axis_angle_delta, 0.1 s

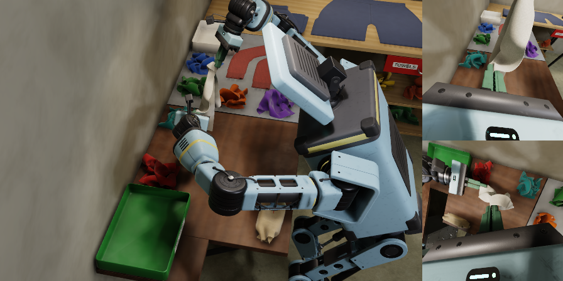R 509 -153 388, 31 27 -91, 51 -86 -8, 2. L 564 -62 226, 5 -91 -42, -99 -1 -10, 2. Base. Camera 260 1348 1387, 13 -74 -67, -98 -20 3

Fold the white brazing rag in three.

right position: -0.1 -0.3 -0.6; rotation: -0.42 -0.24 0.88 6.9; gripper: 0.0
left position: -0.6 1.4 0.8; rotation: 0.95 -0.21 0.23 6.7; gripper: 0.0
base: 0.0 0.0 0.0
